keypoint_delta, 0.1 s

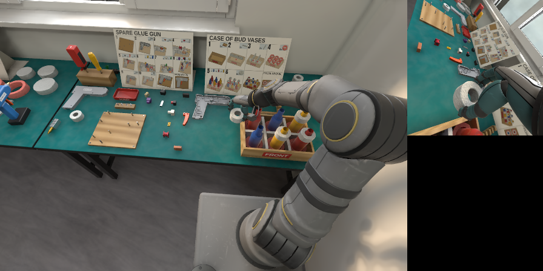R 134 572 469, -1 100 1, -65 -1 76, 52, tips 13 6 105, 18 71 106, 3 71 105. Base. Head 4 57. Camera 770, 0 84 54, 100 0 0

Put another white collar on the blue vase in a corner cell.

R560483474486500505519502492t500507500i500496500m500497500 B500500500
